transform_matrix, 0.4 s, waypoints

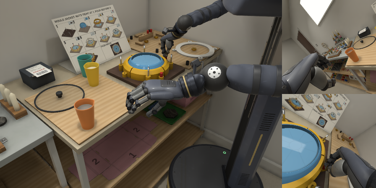R 336 -293 875, 1 0 -100, 67 -74 0, 0, tips 15 42 124, 24 50 125, 6 49 123, -10 41 60, -21 40 55. L 373 355 991, 50 6 -86, -86 -12 -50, 44, tips 15 -18 124, 21 -76 125, 4 -77 125, -12 -77 121, -27 -78 109. Base. Camera 291 866 1396, 13 -82 -56, -99 -15 -1
right matrix: 0.742 0.671 0.007 0.336 0.671 -0.742 0.005 -0.293 0.009 0.002 -1.000 0.875; gripper: 0.000; thumb: 0.015 0.042 0.124; index: 0.024 0.050 0.125; middle: 0.006 0.049 0.123; ring: -0.010 0.041 0.060; little: -0.021 0.040 0.055
left matrix: 0.132 -0.857 0.498 0.373 -0.991 -0.115 0.065 0.355 0.002 -0.502 -0.865 0.991; gripper: 0.044; thumb: 0.015 -0.018 0.124; index: 0.021 -0.076 0.125; middle: 0.004 -0.077 0.125; ring: -0.012 -0.077 0.121; little: -0.027 -0.078 0.109
base: 0.000 0.000 0.000

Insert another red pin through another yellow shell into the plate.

right matrix: 0.742 0.670 -0.002 0.333 0.670 -0.742 0.004 -0.295 0.001 -0.004 -1.000 0.865; thumb: 0.016 0.047 0.122; index: 0.023 0.046 0.124; middle: 0.006 0.051 0.125; ring: -0.010 0.040 0.062; little: -0.020 0.039 0.055
left matrix: 0.132 -0.858 0.497 0.374 -0.991 -0.115 0.066 0.354 0.000 -0.501 -0.865 0.991; little: -0.027 -0.079 0.109
